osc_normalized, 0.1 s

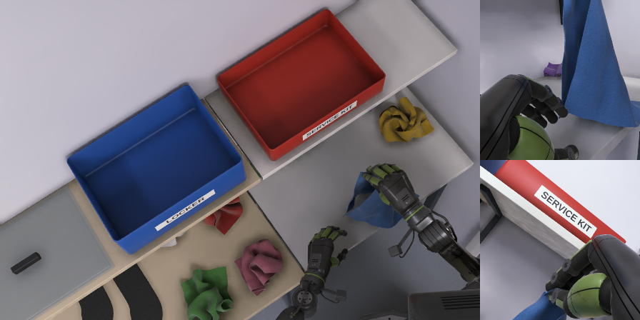R 458 -154 285, 85 6 -52, 52 4 85, 0, tips 14 42 124, 22 49 125, 5 51 127, -13 47 122, -28 49 109. L 394 -36 70, 6 -74 -67, -79 37 -48, 36, tips 15 -21 124, 21 -72 126, 4 -73 125, -13 -73 121, -27 -75 109. Base. Camera 51 321 1932, 36 -13 -92, -55 -83 -10

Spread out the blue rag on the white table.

[0.000, 0.000, 0.000, 0.000, 0.000, 0.000, 1.00, 0.000, 0.000, 0.000, 0.000, 0.000, 0.000, 0.000, 0.000, 0.000, 0.000, 0.000, 0.000, 0.000, 0.000, 0.000, 0.018, -0.009, -0.004, -0.023, 0.042, 0.056, 0.49, 0.000, 0.000, 0.000, 0.000, 0.000, 0.000, 0.000, 0.000, 0.000, 0.000, 0.000, 0.000, 0.000, 0.000, 0.000, 0.000, 0.000, 0.000]
